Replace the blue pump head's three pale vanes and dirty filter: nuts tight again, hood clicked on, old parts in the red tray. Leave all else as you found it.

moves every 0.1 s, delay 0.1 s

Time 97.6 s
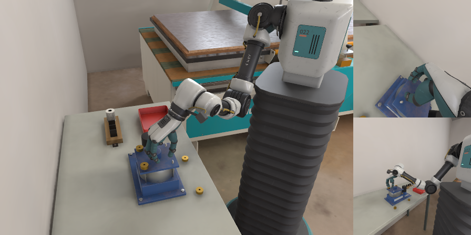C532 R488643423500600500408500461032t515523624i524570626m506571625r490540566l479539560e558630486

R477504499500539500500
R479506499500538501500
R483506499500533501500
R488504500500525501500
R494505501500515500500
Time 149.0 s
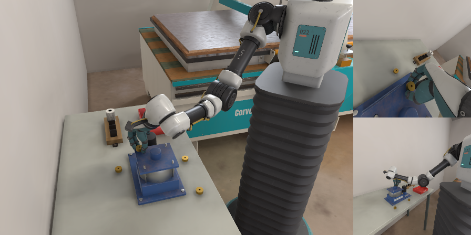C532 R467652445500600499437500578022t514528625i523565625m506565626r490541566l478539560e541618480

Rt501503499i500501500m500497499
Rt501517495i499495498m500491496r500500498l501501498
Rt503529490i498489496m499485494r500500497
Rt503533486i498485494m499482491l501500497
R502497501500494500500r500500497l501500497
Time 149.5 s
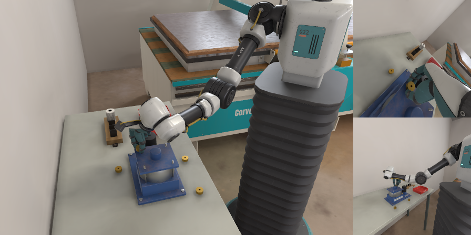C532 R467652445500600500449500586018t516530624i523563625m506564626r490541564l479540558e539614477

R502498501499474500500t503531487i498485495r500500497
R501497501499455500500t502531487r500500497l500500498
R502497501500447500500t501527489i498488496m498484493r500500497l500500498
R501498501500445500500t500524491i498489496m499485494l500500498
R501498500500445500500t500527489i498488495m499484493r500501497l500501498
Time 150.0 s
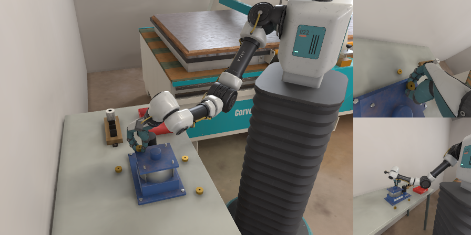C532 R467652445500600500411501545017t517531624i524562625m506564625r490540560l479539555e544625489

R501498500500443501500t501530487i498486495m500483492l500501498
R501498501500444501500t501531487r500501498
R501497501499445500500r500501499l500501499
R501498500499445499500r500501499l500501499
R501498500499446499500
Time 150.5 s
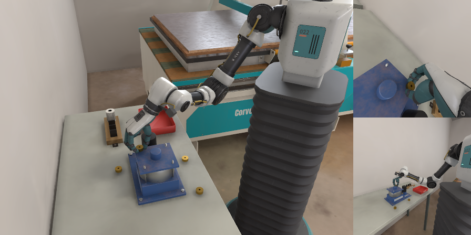C532 R467652445500600501416500446017t517531624i524562625m508563625r490542557l478541552e537629516

R501498500499450499500
R501498500499452500500
R501498500500454500500
R501498500500454499500
R500498500500455499500
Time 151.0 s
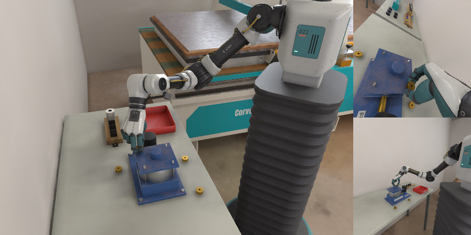C532 R467652446499600501502501400017t517531624i524561625m508563625r490542556l478541551e521615521

R500498500500456500500t500531486r499501499
R501498500500458500500
R501497500499468500500t499517495i498493498m499491497
R502497499t500499500i500499500m500499500r501499500
R501498500501507501500t500498500i500502500m500502500
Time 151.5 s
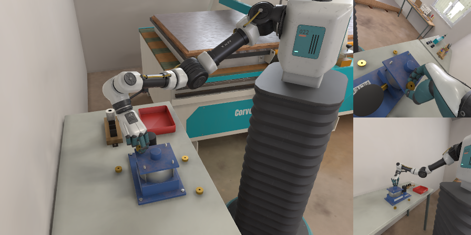C532 R467652446500600500564499423017t517530624i524562625m508563625r490543556l478542551e516606503

R501498501501527501500t500497500i500504500m500504500
R501498501500539500500t499496500i500506500m500506500r500499502l500499501
R502498501500544500500t498497500i499506500m499504500r500499503l501497503
R502499500500546500500i499503500r499499507l501498505
R502499500499547500500
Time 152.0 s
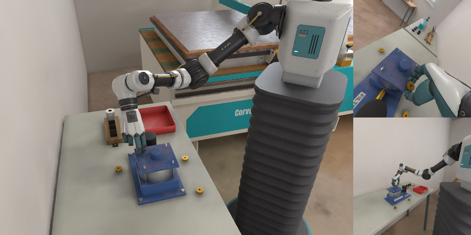C532 R467652446500600501521501402029t517525624i524568625m507569626r491541558l478540552e519614518

R502498500499547500500t499500500i500499500r500499504l500500502
R502498499500547500500m500499499r500500502l500500502
R502499499500550500500m500499500r500500502
R501499499500552500500r500500502
R501499500501554500500r500500502l501500502
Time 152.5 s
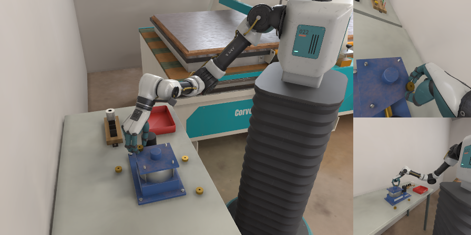C532 R467651445500600499437500422030t515524624i524569625m507569625r490540564l478539557e531625523

R501499500501556500500
R501500499501557500500
R502500499501556499500l500500501
R502499499501556499500
R502499500502556499500t500505500i500496501m500494500
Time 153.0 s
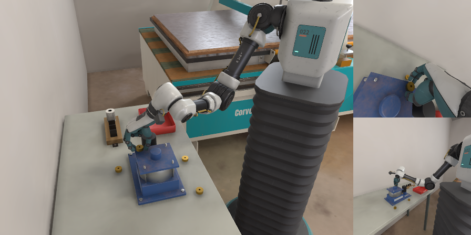C532 R467652445500600498401500513029t515524624i524569625m507569626r490540566l479539559e544629498

R502498500502555499500
R502497500501551500500t500505500i500495500m500494500
R502497501501531500500t500501499i500498499m499498499
R503498501501508499500t501512496i499493497m499492496r500500498l500500499
R503498500500480499500t503525491i498488496m499486493r500500497l501500497
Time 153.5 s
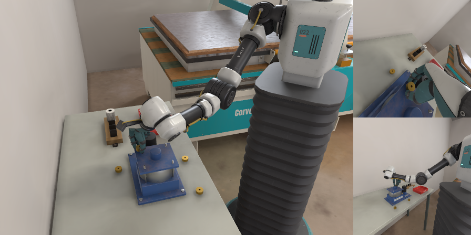C532 R466652445500600500448500585021t515528625i524564625m507565626r490540566l479539560e540615478

R502498500500458500500t504532487i498485495m499483492r500500497
R502497501500447501500m499483492r500500497l501501497
R502497501500445500500t501527490i498487496m499485494r500500497l501500497
R501497501500444500500t500529488i497486495m500484493r500500497l500500498
R501498501499444500500i497485494m500484492r500500497l500500498
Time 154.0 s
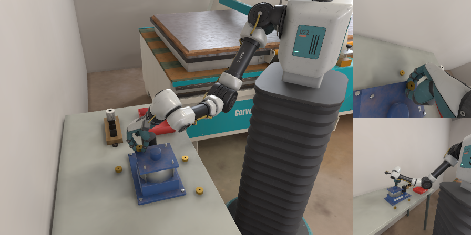C532 R467652445501600500402500520017t518531624i524562625m505563625r490540561l479539555e544629498

R501498501499444500500r500501497l500500498
R501497500500444500500t499529487l500501498
R501497500500445500500
R501498500499446500500r499501498l500501499
R501497500499449499500
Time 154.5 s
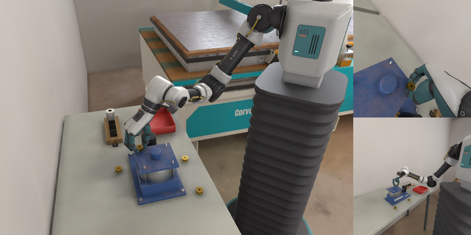C532 R467652445500600501433501426017t517531624i523562625m506563625r490541558l479540552e531625523

R501497501499452499500t498530488l500501499
R500497500499453499500r500501499
R500497500499453499500
R500497500499455500500
R499497500500456500500
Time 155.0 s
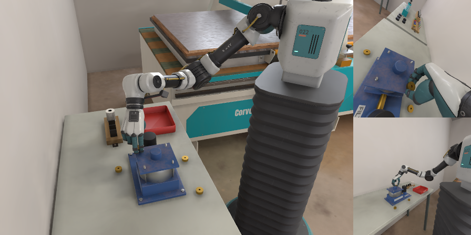C532 R467652445500600501507501400017t516530624i523561624m506563625r490542556l478541551e521616522

R499497500500458499500
R500497499500465499500t499519494i499492498m499490496
R501497499500482499500t500503499i500498499m500498499
R501497499500502500500t500498500i500501500m500502500
R500498500500523500500t499496500i500503500m500504500
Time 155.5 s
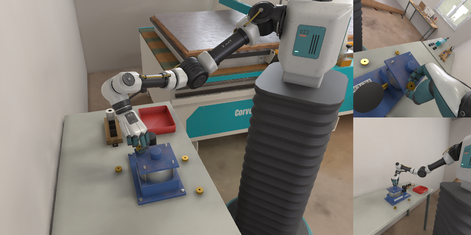C532 R467652446500600500565500424018t517530624i523562625m506563625r490542556l478541551e516605502

R501498501500538500500t498496500i499504500m500504500
R502497501500544500500
R503497500499545500500
R502498499499546500500t500499500m500501500r500500501l500500501
R502498499499547500500i501500500r500500503
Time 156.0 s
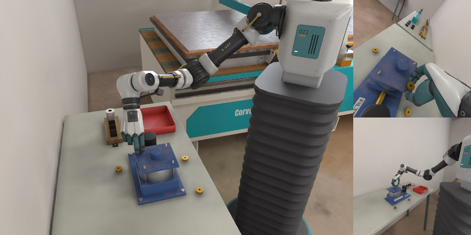C532 R467652446500600501507501400028t516525624i523567625m506568625r490542556l478541551e521615522

R502498499499547500500i501501500r500499503l501498505
R502499500500549500500t499500500r500498507l500499503
R501499500501552500500i500502501r500499505l501498504
R501499499501554500500l501499503
R501499499500556500500r500500502l501499503
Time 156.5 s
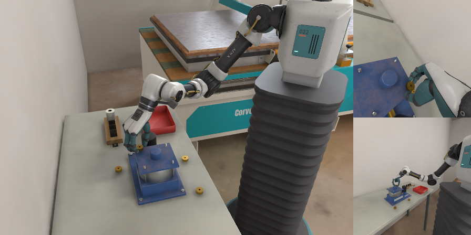C532 R467651446500600500420500440029t515524624i523569625m506569625r490540563l478539556e537629516

R501500500501557500500r500500502
R502499500501556499500l500500502
R502499499501555499500r500500501
R502499499501556499500t500504500i500494500m500495500
R502499499501556499500
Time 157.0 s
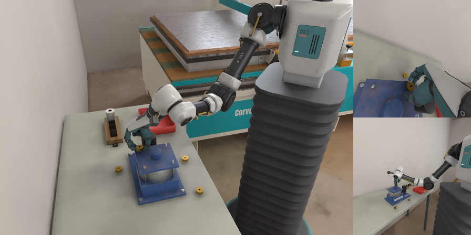C532 R467651446500600499404500529029t515524624i523569626m506569625r490540566l479539559e544628494

R502498500502553499500t500504500i500494500m500495500
R502497501502535500500t500501500m500499500
R503497501501514500500t501514496i499493497m500493497r500500498l500501498
R503497501t503526491i498487495m499487494r500500497l501500497
Rt504531487i498485494m499484492r500500497l501500497
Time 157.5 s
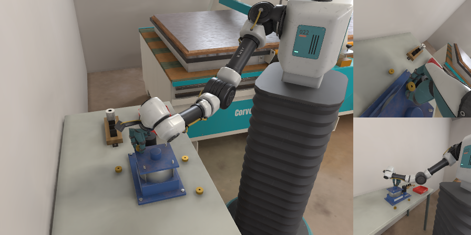C532 R466652445500600500449500586020t515529624i523562626m506565626r490540565l478539559e539614477

R503497501500499500500r500500497l501501497
R502497500500482500500t503530487i497484494m499483492r500500497l501501497
R502497500500461500500t502530488m499483493r500500497
R502497501499449500500r500500497l500500498
R502497501500445500500
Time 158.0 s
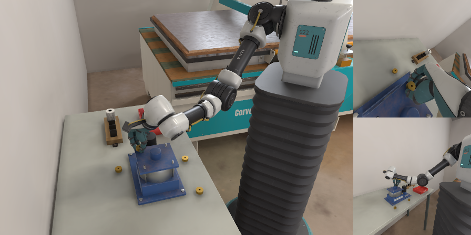C532 R467652445500600500427500569017t517531624i523562625m505563625r490540560l479540554e542620483

R501497501500444500500t499529488i498483494m501485493r500501497l500500498
R501497501500444500500
R501497501499444501500
R501497500499443500500t498530487r499501499l500501499
R501497500500444500500
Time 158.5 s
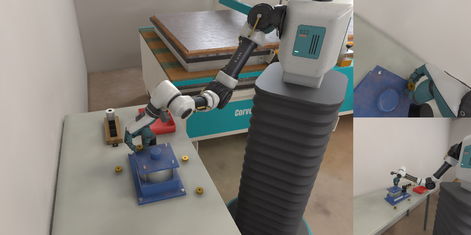C532 R467652445500600500404500474017t518531624i523562625m506562625r490541557l479540552e541630508

R501497500499446500500
R501497500499448500500t498530487r500502499l500501499
R501497500499451500500
R501497500499453500500
R500497500499453499500
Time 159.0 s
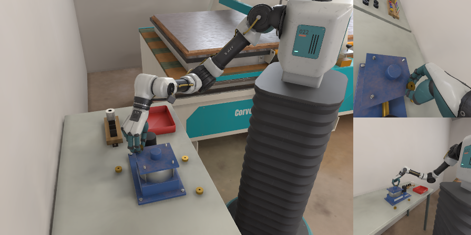C532 R467652445500600501469501405017t517530624i523562625m506563625r490543556l478542551e526620526

R500497500500453499500
R500497500500455500500
R500497500499457500500t498530487
R500497500499462499500t498522492i499489496m499489495
R501497499500478499500t499506498i500497499m500497499
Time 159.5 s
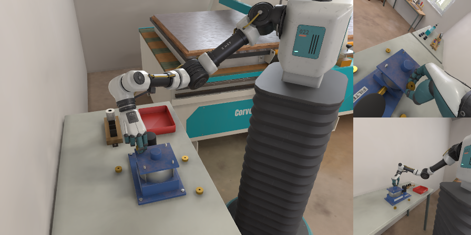C532 R467652446499600500550500413017t516531624i523562625m506563625r490543556l478542550e517609509

R501497499500497500500t500499500i500501500m500501500
R500497500500519501500t500497500i499503500m500503500
R501497501500536500500t499496500i499506500m500505500
R502498501500543500500t498496500i500505500m500505500r500500503l500499501
R502498500499545500500i500504499m500503500r500498506l501498505
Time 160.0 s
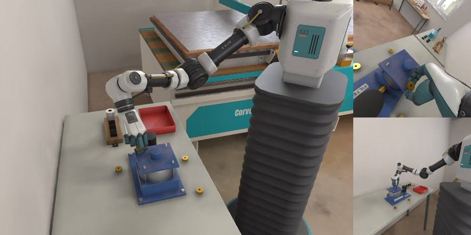C532 R466651446500600501543501410025t517527624i523566626m506566625r490543556l478542550e518611512

R502498499499547500500t499499500i501501500r500497507l500498504
R502498499499547500500r500499504l501499506
R503498499500546500500r500500502
R502499499500548500500r500500502l501500504
R501499500500551500500r500500502l500500502
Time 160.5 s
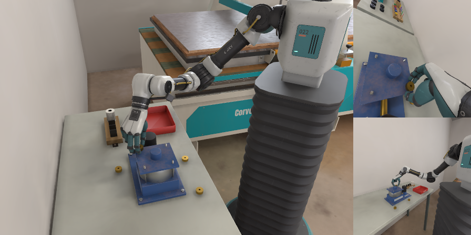C532 R467651445500600500460500408030t515524624i524569625m506569625r490541563l479539557e527621526

R501499500500554500500
R501499499501555500500r500499501
R502500499501556499500r500499501
R502499499501557499500
R501499500501556500500
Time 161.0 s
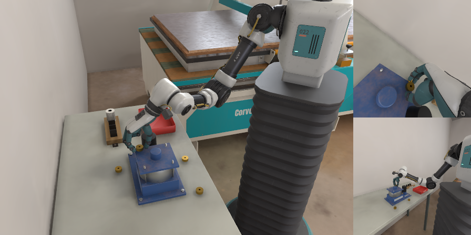C532 R467651445500600499400500494030t515524624i524569625m506569625r490540566l478539559e544630500

R501499500501557500500t500501501i500497500m500498500
R502499500501555499500t500509501i500495500m500495500
R502498499501554499500t500504500i500494500
R503497500502540499500t500501500i500494500m500495500
R502497501501518499500t500503499i500499500m500499500
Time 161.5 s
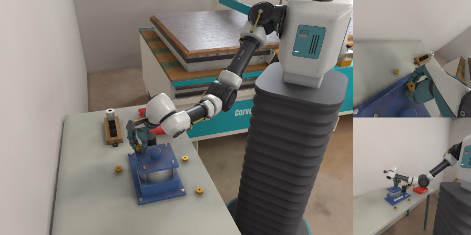C532 R467652445500600499436501576022t515528625i524564626m506566625r490540566l479539559e541618481

R502498501500491500500t501516496i499494498m500493497r500500499l500500499
R503498501500465500500t503528490i498489495m500488494r500500497l501500497
R503498501500450500500t504534486i497485494m499484493
R502498501500445500500t502532486r500500497l501501497
R501498501500444500500i497484494r500500497
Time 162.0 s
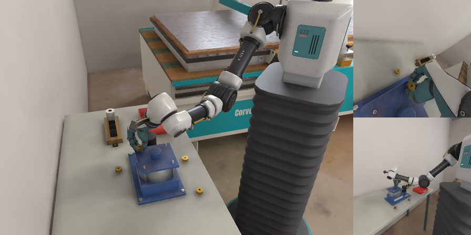C532 R467652445500600500418501557017t518532624i524562625m506564625r490540563l479539557e543623486

R501498501500444500500t499531486l500500498
R501497501500444501500r500500497l500500498
R500497501499443501500
R500498501499444500500t498531486r500501497l500501498
R500497501500445500500
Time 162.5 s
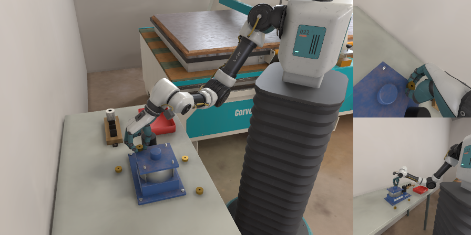C532 R467652445500600500409500458016t518532624i523562625m505563625r490540559l479540554e539630513

R500497500500447500500
R500498500499450500500t498531486r500501499l500501498
R500497500499453500500
R499497500499454500500
R499498499499453499500t497531486i499484494r499501499
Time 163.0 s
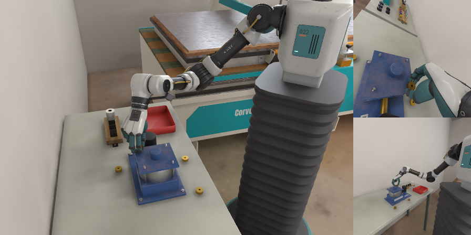C532 R467652446500600501490501400016t517532624i523562625m505564625r490542557l478542551e522617523

R499498499499454499500
R499498499499457500500
R500497498500460500500t497525490i498488496m500488495
R501497498500474500500t499510497i499496499m500495498
R501497498499492500500t500499500i499501500m500501500
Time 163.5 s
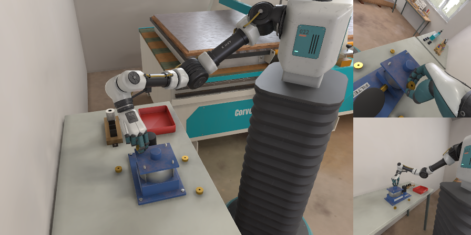C532 R467651446500600500559500419016t517532624i525562625m505564625r490542556l478542551e517607505

R501498499500515500500t500497500i499503500m500503500
R501498500500533500500t499496500i500505500m500505500
R501498500500542500500t498495500i500506500m500505500r500499502l500499501
R502497500499545500500t498496500i499505500m501502500r500498506l501498505
R503497500499546500500t499498500i499501500r500498506l500498504
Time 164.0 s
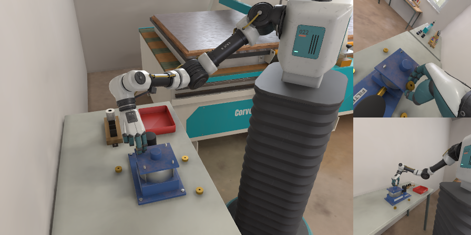C532 R466652446500600501530501405027t517526624i524568625m505569625r490542556l478542551e519612515

R503498500499546500500t499500500r500500503l501499506
R502499499500546500500r500500502
R502499499500548500500r500500502l501500504
R501499499500551500500l500500502
R501499499500554500500r500500502
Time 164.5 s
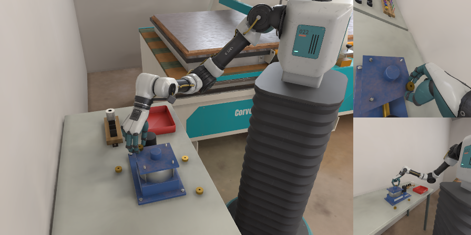C532 R467651445500600500447500415029t515525624i523569625m506569625r490540563l479539558e529623525

R501498499501555500500r500500502
R501499500501556500500
R501499500501556500500r500500501
R502500499501556499500
R502499499501556499500
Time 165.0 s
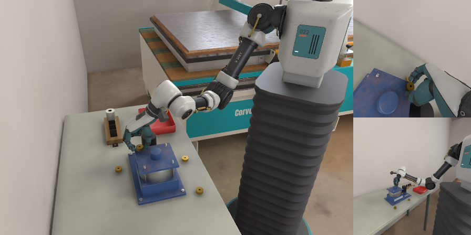C532 R467651446500600499400500501029t515525624i523569625m506569625r490540565l478539559e543630502

R502499499501555499500t500505500i500496500m500495500
R502498500501554499500
R502497500501544499500t500505500i500496500m500495500
R502497501501523500500t500502500i500496500m500495500
R503498501501506500500t500499500i500496501m500499500
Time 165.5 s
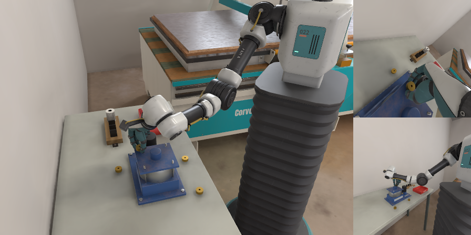C532 R467651445500600499444501583022t515528625i523565625m506566626r490540566l478539559e540615478

Rt501506499i500499500m500497499
Rt502519494i499494497m499491496r500500498l501500498
R502498500500490500500t503531488i498488495m499486493r500500497
R501498500500469500500t503533485i498485494m499484492l501500497
R501498501499453500500t501527489i498487495m500486494r500500497
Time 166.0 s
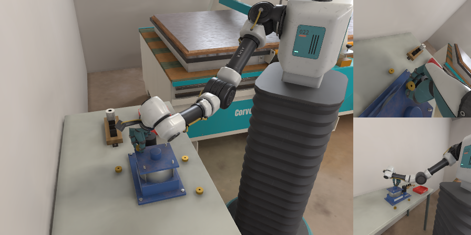C532 R467651445500600500444500583018t516531624i524563625m506564625r490540564l479539558e540615478

R501497501499446500500t501528488i498486495m500485494r500500497l501500498
R500498501500444500500t502530487i497485495m500485493l500500498
R500498501500444501500m500484493r500500497l500500498
R501498500500444501500t502531486m500485493l500500498
R501498500500444500500t501531486r500501497l500501498
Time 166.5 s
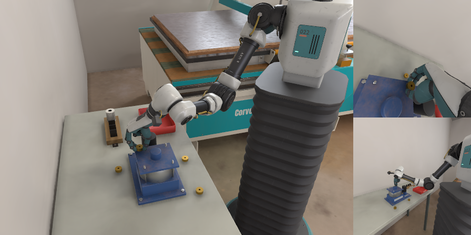C532 R467651445500600500400500501017t516531624i524562625m506564625r490540560l479540555e544630501

R500498500499445500500
R500498500499446500500
R501497500499448499500r500501499l500501498
R500498499500450499500
R500498499499452499500
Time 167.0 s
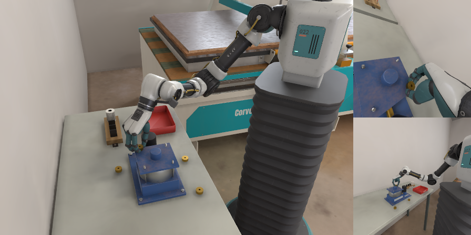C532 R467651446500600501447500415017t516532624i524563625m506564625r490541557l478541552e530624524

R501497499499454499500r500501499
R500498499500454499500
R500498499500455500500
R501498499499457500500
R501498499500458500500t500528488i498487495m500486494r499501500
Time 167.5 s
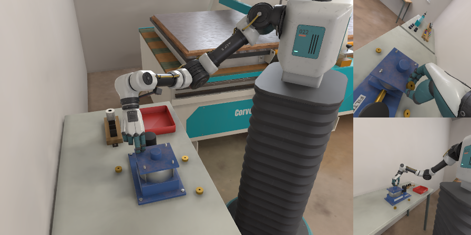C532 R467651446499600501530501405017t516531624i524562625m506564625r490542556l478541551e519613516

R501497499500471499500t500513496i499494498m500494498r500501500
R502497499t500499500i500501500m499500500r500499500
R502498500500511500500t500498500i500503500m499503500r500499500
R501498500501531500500t499496500i500504500m500505500
R502498501501542500500i500504500m500504500
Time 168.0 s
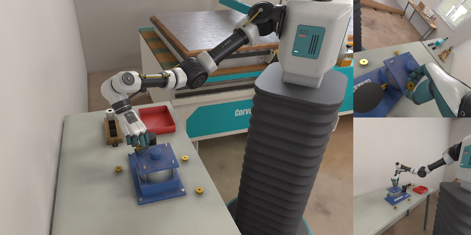C532 R467651445500600500560500420022t517528624i524564625m506565625r490542556l478541551e516607505

R503498501500545500500
R503498500499545500500t500498500i500501500
R502498500499546500500r500500502l501499502
R501499499500546500500t499499500r500499506l501498505
R501499499500548500500m501500500l500499504
